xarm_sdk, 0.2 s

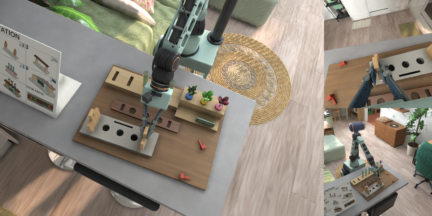R 584 -1 120, 63 2 -78, 4 -100 0, 11. Base. Camera 893 77 974, -45 -6 -89, -34 94 10
arm.set_servo_cartesian([584.1, -1.0, 119.6, 179.9, -38.9, 2.4])
arm.set_gripper_position(69)
base.move(0.0, 0.0, 0.0)

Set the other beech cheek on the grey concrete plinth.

arm.set_servo_cartesian([584.1, -1.0, 114.6, 179.9, -38.9, 2.4])
arm.set_gripper_position(2)
